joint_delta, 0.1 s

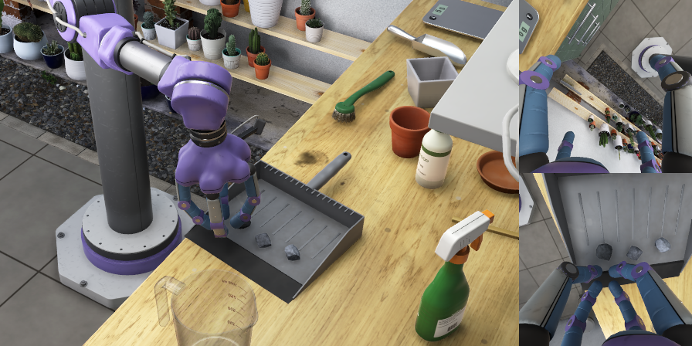R joints 61 22 37 53 -116 78, 766 -514 43, 11 3 -99, 55 -84 3, 24, tips 0 -22 179, 22 0 179, 0 22 179, -22 0 179. L joints -6 132 121 -76 76 -87, 444 405 232, 0 0 -100, 0 -100 0, 195, tips 0 110 179, 110 0 179, 0 -110 179, -110 0 179. Camera 1351 -1296 970, -42 64 -64, 83 56 2

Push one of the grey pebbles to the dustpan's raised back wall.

R500500492493513491501t500500500i500500500m500500500r500500500
